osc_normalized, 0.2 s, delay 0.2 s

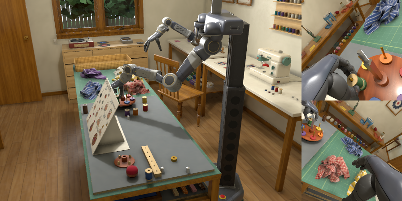R 440 -364 317, 0 0 -100, 97 26 0, 96, tips 15 -12 123, 21 106 124, 4 106 125, -13 107 122, -28 104 102. L 660 66 107, 1 -7 -100, -98 18 -2, 25, tips 15 -25 124, 24 -65 125, 6 -65 125, -10 -43 56, -22 -42 51. Base. Camera 300 1837 841, 7 -92 -39, -100 -7 -2

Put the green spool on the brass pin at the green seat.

[0.000, 0.000, 0.000, 0.000, 0.000, 0.000, -1.00, 0.000, 0.000, 0.000, 0.000, 0.000, 0.000, 0.000, 0.000, 0.000, 0.000, 0.000, 0.000, 0.000, 0.000, 0.000, -0.006, -0.003, 0.002, -0.011, 0.007, -0.014, 0.42, 0.000, 0.040, 0.007, 0.000, -0.031, 0.006, 0.000, -0.019, 0.006, 0.000, 0.000, 0.000, 0.000, 0.000, 0.000, 0.000, 0.000, 0.000]
